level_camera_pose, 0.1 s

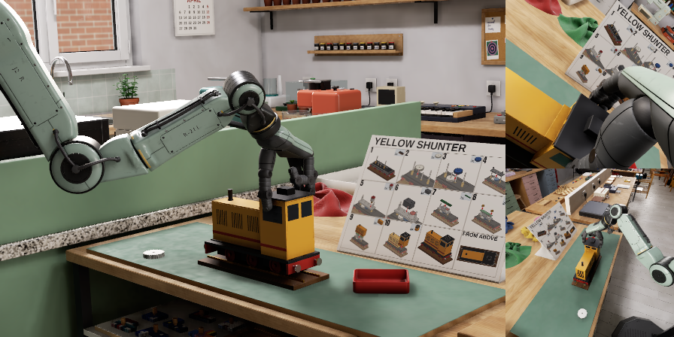R 55 347 1682, 1 100 0, 72 0 69, 82, tips 20 4 149, 31 106 150, 8 105 150, -14 49 80. Camera 532, -1 17 99, 100 4 0
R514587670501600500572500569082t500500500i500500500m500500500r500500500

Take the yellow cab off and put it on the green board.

R514587670501600500572500569067t500508500i499498500m500496499r500500499
